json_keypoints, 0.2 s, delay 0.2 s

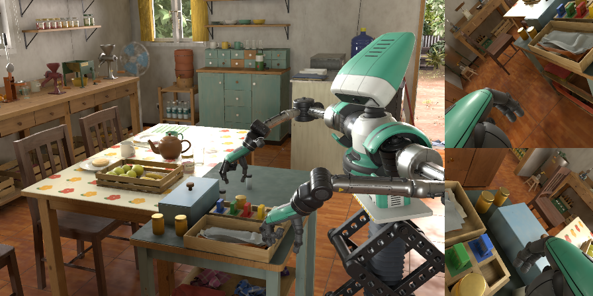R 503 -213 945, 0 -1 -100, 100 7 0, 46, tips 15 17 124, 23 78 125, 6 78 125, -10 40 66, -21 39 59. L 412 417 1003, 0 -1 -100, -78 63 0, 57, tips 15 -11 124, 24 -83 125, 6 -83 125, -10 -40 66, -22 -39 59. Base. Camera 590 1484 1594, -2 -96 -29, -100 3 -2
{"right": {"points": [502.4, -212.4, 1065.2, 469.7, -215.4, 945.1, 535.7, -210.8, 945.2], "thumb": [15.1, 16.8, 124.5], "index": [23.3, 78.3, 125.5], "middle": [6.0, 77.5, 125.5], "ring": [-9.8, 39.9, 65.8], "little": [-21.1, 38.6, 59.2]}, "left": {"points": [412.9, 417.7, 1122.9, 382.4, 440.7, 1002.8, 442.3, 392.7, 1003.0], "thumb": [14.6, -11.0, 124.3], "index": [23.8, -82.6, 125.3], "middle": [6.4, -82.9, 125.4], "ring": [-9.8, -40.0, 66.1], "little": [-21.6, -38.7, 59.2]}, "base": [0.0, 0.0, 0.000]}

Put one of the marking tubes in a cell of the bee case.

{"right": {"points": [513.8, -242.3, 1063.7, 482.7, -254.8, 943.6, 545.7, -231.2, 943.7], "thumb": [15.1, 15.8, 124.4], "index": [23.3, 77.3, 125.5], "middle": [6.0, 77.8, 125.5], "ring": [-9.8, 39.8, 65.8], "little": [-20.8, 38.6, 59.3]}, "left": {"points": [412.9, 417.7, 1122.8, 382.3, 440.9, 1002.8, 442.5, 392.7, 1002.9], "thumb": [14.8, -11.5, 124.3], "index": [23.8, -82.8, 125.3], "middle": [6.4, -83.1, 125.4], "ring": [-9.9, -40.1, 65.7], "little": [-21.1, -38.8, 58.5]}, "base": [0.0, -0.1, 0.001]}
